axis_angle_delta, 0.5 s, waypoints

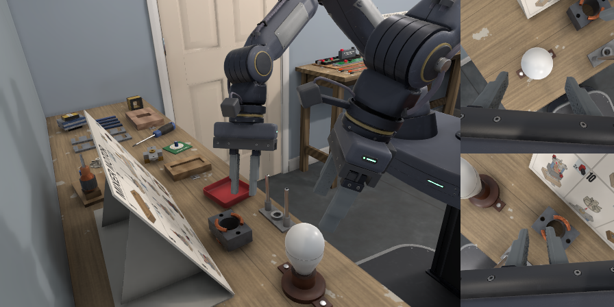R 614 -5 121, 23 29 -93, 79 -61 0, 23. L 557 158 166, 30 -18 -94, -51 -86 0, 78. Camera 821 484 449, -32 -84 -43, -92 39 -7

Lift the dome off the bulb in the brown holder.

right position: 0.0 0.0 0.0
left position: 1.7 -1.0 -5.0; rotation: -0.61 -0.79 0.00 0.2
